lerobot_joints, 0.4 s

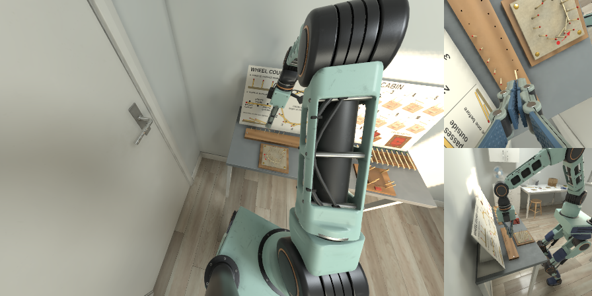R joints -35 40 -21 86 18 65 -85, 514 199 118, -14 1 -99, -99 -7 14, 1. Torso joints 326. Camera -19 168 649, 48 26 -84, 47 -88 0
{"j1.pos": -34.6, "j2.pos": 40.0, "j3.pos": -20.9, "j4.pos": 85.7, "j5.pos": 17.8, "j6.pos": 65.2, "j7.pos": -85.3, "grip.pos": 1, "t1.pos": 326.2}

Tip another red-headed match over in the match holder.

{"j1.pos": -56.7, "j2.pos": 55.1, "j3.pos": -29.2, "j4.pos": 67.9, "j5.pos": 4.2, "j6.pos": 81.8, "j7.pos": -53.2, "grip.pos": 0, "t1.pos": 326.4}
